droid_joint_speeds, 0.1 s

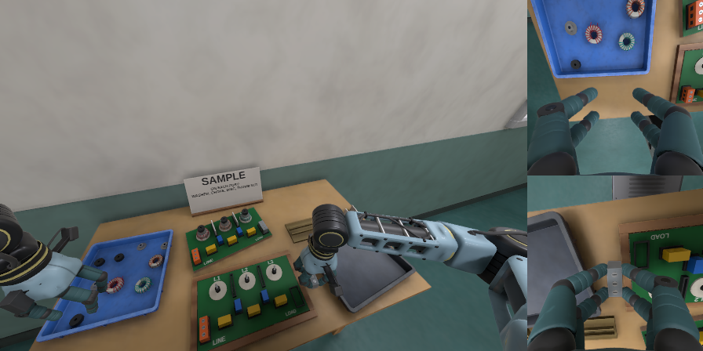R joints 63 63 -76 133 74 -91 -21, 344 -194 72, 0 -1 -100, 0 100 -1, 13, tips 19 -15 130, 19 14 130, -19 15 130, -19 -15 130. L joints 133 88 -125 132 -84 95 -47, 347 323 176, 0 0 -100, 0 -100 0, 44, tips 19 30 131, 19 -30 131, -19 -30 131, -19 31 131. Torso joints 651. Base. Camera 139 -16 588, 80 -15 -58, -19 -98 0

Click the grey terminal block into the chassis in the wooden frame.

[-0.10, -0.36, -0.16, 0.02, -0.27, -0.04, 0.19, 1.00, 0.000, 0.000, 0.000, 0.000, 0.000, 0.000, 0.000, 0.000, 0.000, 0.000, 0.000, 0.000, 0.00, 0.00, 0.00, 0.00, 0.00, 0.00, 0.00, 0.60, 0.000, 0.000, 0.000, 0.000, 0.000, 0.000, 0.000, 0.000, 0.000, 0.000, 0.000, 0.000, 0.000, 0.000, 0.000, 0.00]
